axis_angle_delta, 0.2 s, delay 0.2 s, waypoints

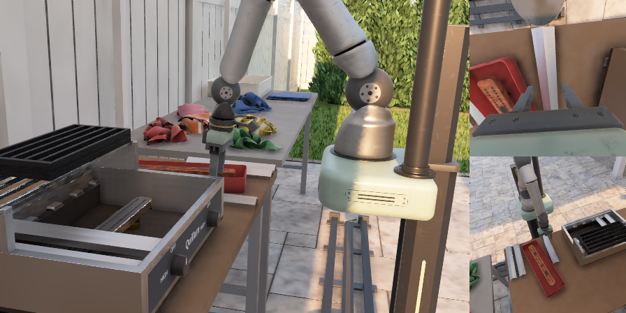R 418 26 59, 9 0 -100, 2 100 0, 58. Camera 111 1259 441, 20 -95 -26, -98 -21 3

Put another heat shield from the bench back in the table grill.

position: 3.7 0.0 -4.7; rotation: 0.52 0.13 0.84 0.2
